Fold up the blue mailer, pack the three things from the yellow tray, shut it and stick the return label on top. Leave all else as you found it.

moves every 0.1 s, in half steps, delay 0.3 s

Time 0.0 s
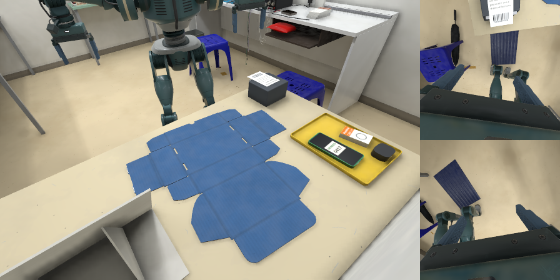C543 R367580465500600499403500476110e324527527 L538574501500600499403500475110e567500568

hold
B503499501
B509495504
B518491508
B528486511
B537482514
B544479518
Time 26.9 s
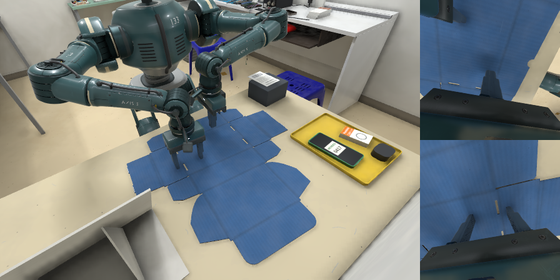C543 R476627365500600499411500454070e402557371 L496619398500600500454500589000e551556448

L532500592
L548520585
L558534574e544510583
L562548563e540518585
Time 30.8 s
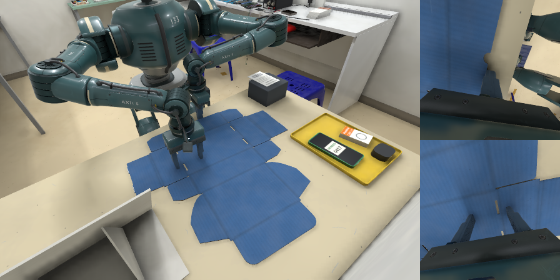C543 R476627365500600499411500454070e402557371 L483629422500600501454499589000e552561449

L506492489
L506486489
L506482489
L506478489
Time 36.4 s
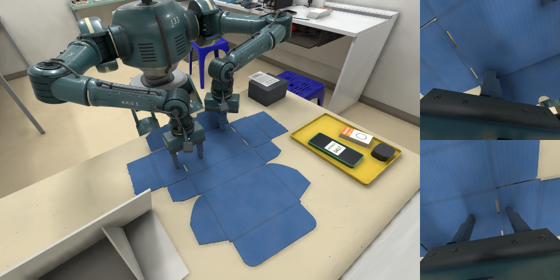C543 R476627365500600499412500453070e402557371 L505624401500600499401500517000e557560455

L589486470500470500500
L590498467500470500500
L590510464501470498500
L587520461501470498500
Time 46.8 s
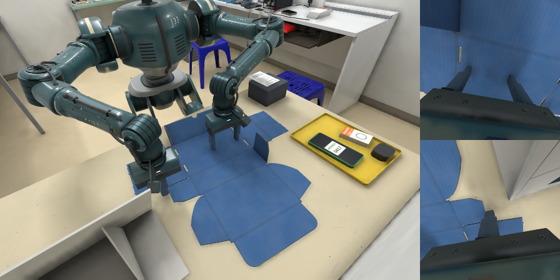C543 R461624333500600500411500454000e396559370 L505628384501600499411500454080e547561445

R503516499
R503510499
hold
hold
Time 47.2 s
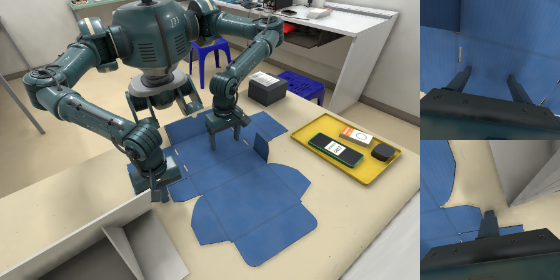C543 R461628333500600500411500454000e397561370 L505628384501600499411500454080e547561445

R506510506
R511508513
R517508516
R520508513
hold
R512506507
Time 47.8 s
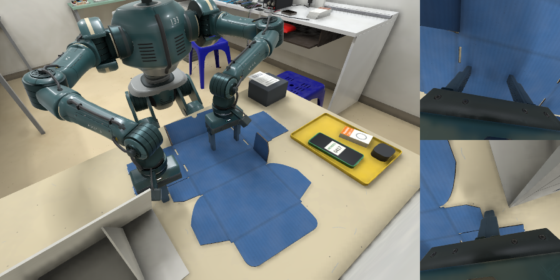C543 R461628333500600499411499454000e397561370 L505628384501600499411500454080e547561445

R512504507
R512502507
R512498507
R512492507
R514486508
R514484508
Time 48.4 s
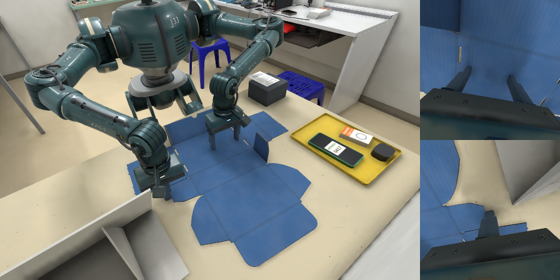C543 R463628334499600499411498454000e398561370 L505628384501600499411500454080e547561445

R516482509
R516480509
R519478508
R517484507
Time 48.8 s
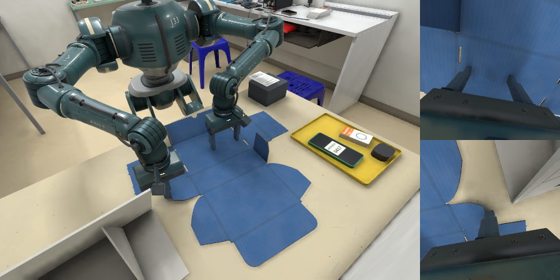C543 R463625334499600499411498454000e398560370 L505628384501600499411500454080e547561445

R500504500e496492500
R482526491e482502499
R484538491
R495540497
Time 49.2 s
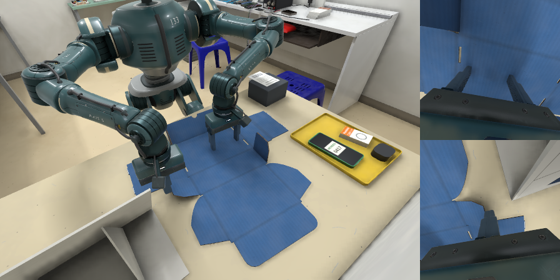C543 R464620335499600499411498454000e399558370 L505628384501600499411500454080e547561445

R508526502
R515504506
R521470507
R528444511
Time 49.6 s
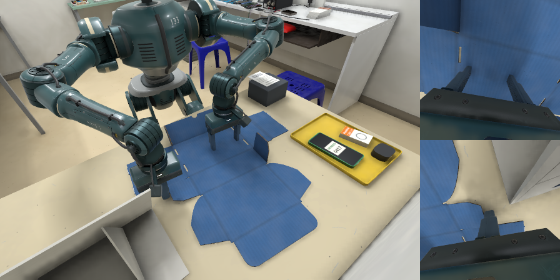C543 R462627334500600499411500454000e397560370 L505628384501600499411500454080e547561445

R546442520
R560454528
R572474534
R573496537e558490511
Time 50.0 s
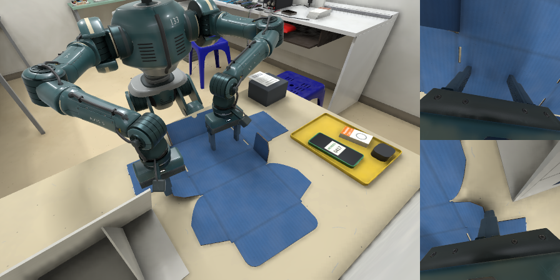C543 R464621335499600499411499454000e399558370 L505628384501600499411500454080e547561445

R566514533
R560534528
R548554521
R536562517
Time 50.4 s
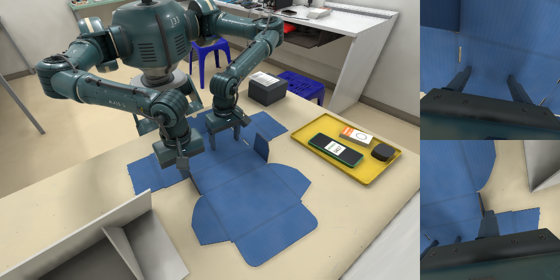C543 R478614343500600499411499454000e409555372 L505628384501600499411500454080e547561445

R519542508
R502514505
R475486521
R447472540
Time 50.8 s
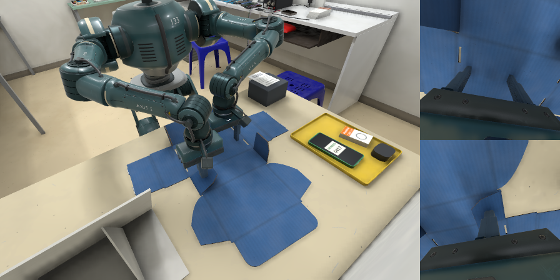C543 R489624348500600500411500454000e419560374 L505628384501600499411500454080e547561444

R425476534e412468482
R410490520
R402498500
R401500485
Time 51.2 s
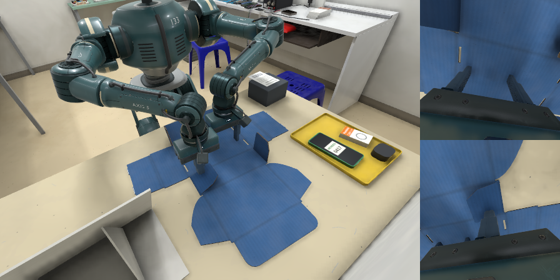C543 R483622353500600499411500454000e411558372 L505628384501600499411500454080e547561444

R402502479
R402502479504500502500e410498511
R402502479e414494517
R402506479
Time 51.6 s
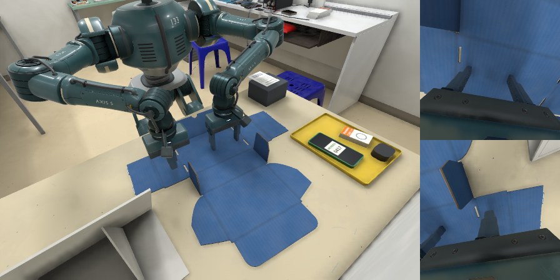C543 R463620354500600499411500454000e390555371 L505628384500600499411500454080e547561445

R405518478
R414528479500500500500
R449530486
R483528493
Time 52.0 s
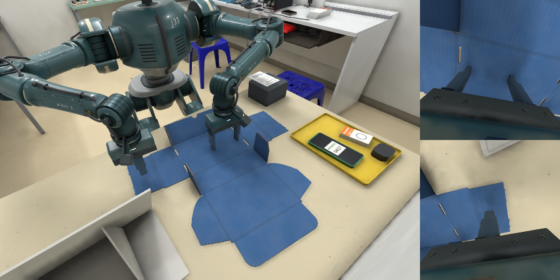C543 R441620350500600500411500454000e371555374 L505628384501600499411500454080e547561445

R501526498
R501524498
R501514498
hold
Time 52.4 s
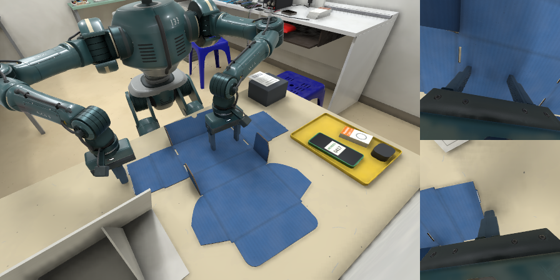C543 R429626347501600499411500454000e361558378 L505628384501600499411500454080e547561445

hold
R507508499
R513508500
R520508504
R521508507
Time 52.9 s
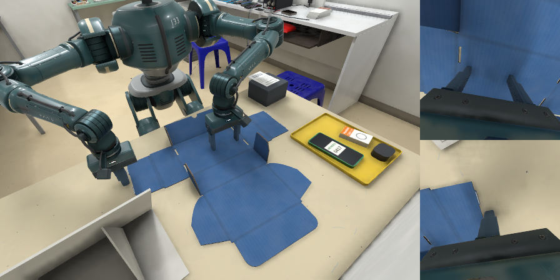C543 R429628348500600499411500454000e361559377 L505628384501600499411500454080e547561444

R515506506
R512504504
hold
R512500504
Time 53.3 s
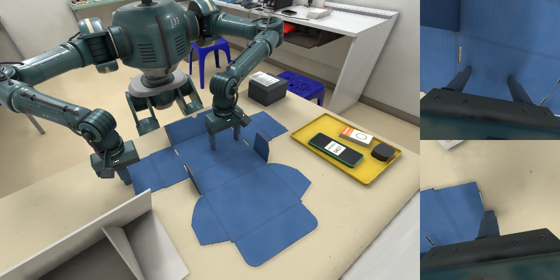C543 R431628348499600499411499454000e363559377 L505628384501600499411500454080e547561445

R512496504
R512492504e503492499
R512486502504500493500e500492500
R514482503506500489500e491494504
R516480504509498482500e485498508
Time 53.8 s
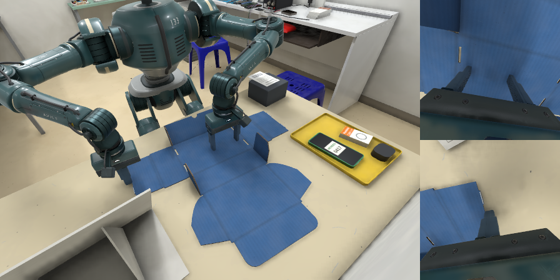C543 R431627348499600499411498454000e363559376 L505628384501600499411500454080e547561445

R516478504513498475500
R520476506517500468500
R521478507518500467500
R525480509519500465500
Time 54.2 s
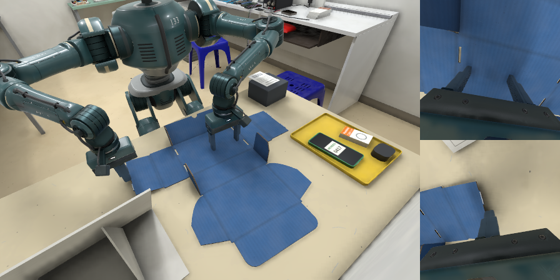C543 R431623349507600503412508454000e361558377 L505628384501600499411500454080e547561445

R528480511519500465500
R532478513517500468500
R536472513514500474500
R540468515509500484500
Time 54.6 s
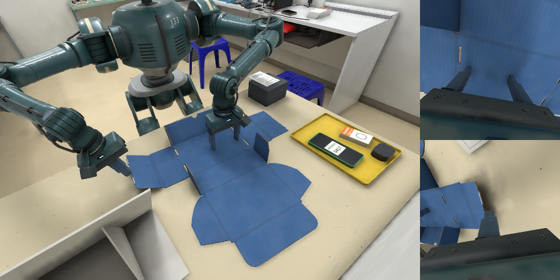C543 R434618350530594516417534457000e355560381 L505628384501600499411500454080e547561445

R540466515
R539464516
R538466518
R541470520495500509500e534474484
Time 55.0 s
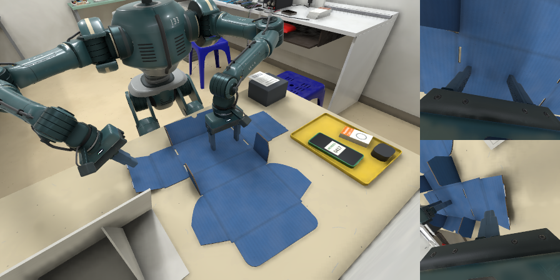C543 R441611353544587523423550460000e353561382 L505628384501600499411500454080e547561445

R548474521490500519500e547462480
R553478524486500526500e568456475
R552482526485500533500
R554486527485500533500
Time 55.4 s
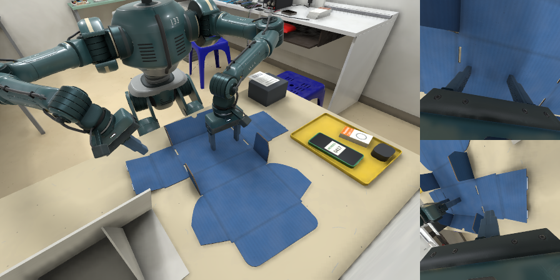C543 R449604358540589520421545458000e358558379 L505628384501600499411500454080e547561445

R552488517483500532500
R540488476485500528500
R525488432487500525500
R524496413491500518500
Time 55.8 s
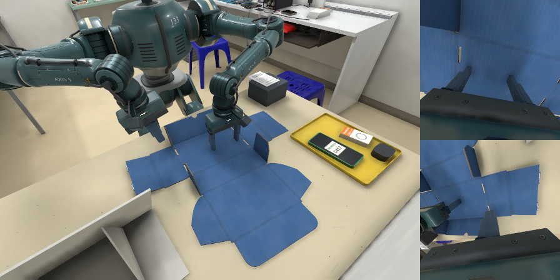C543 R461599364518598509413520455000e375548374 L505628384501600499411500454080e547561444

R534508416494500511538e575502500
R543522423e576510502
R552530433
R561542449498498499500
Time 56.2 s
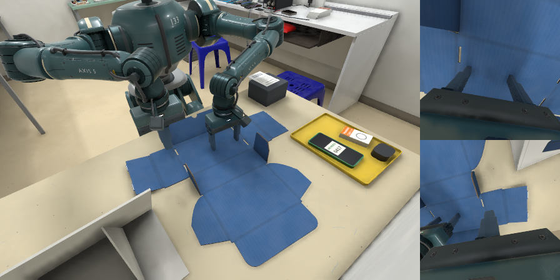C543 R467597351501600500411501454000e393544373 L505628384501600499411500454080e547561444

R563548463
R541534479
R515514492
hold
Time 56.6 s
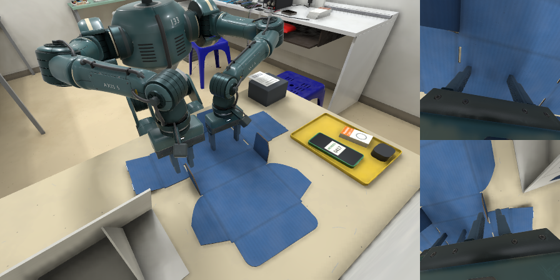C543 R479604338500600500411500454030e411548374 L505628384501600499411500454080e547561445

hold
hold
hold
R500504496
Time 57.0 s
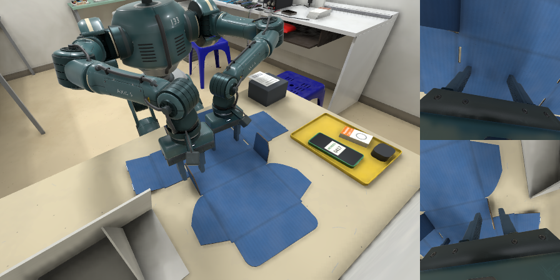C543 R483606337500600500411500454038e418551375 L505628384501600499411500454080e547561445

R500506496
hold
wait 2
R464470512
R425444526502500501462
